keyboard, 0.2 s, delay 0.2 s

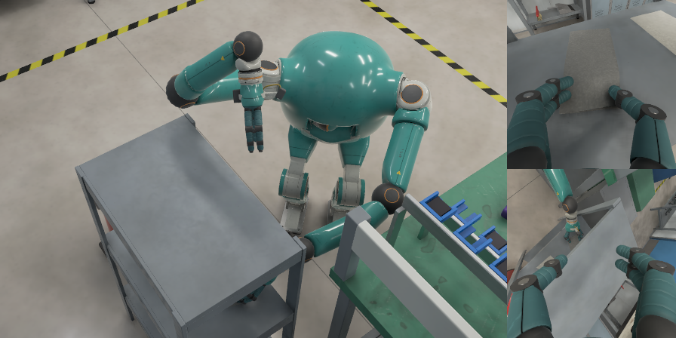R 14 1110 991, 9 84 -54, -2 -54 -84, 71, tips 0 -45 146, 12 44 147, -12 44 147. L -42 1583 836, -81 56 -19, -17 10 98, 53, tips 0 34 146, 12 -34 147, -12 -38 147. Camera 2152, 1 78 63, 100 -1 0

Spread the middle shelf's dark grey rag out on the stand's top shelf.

L> r1 x8 middle 0 2 0
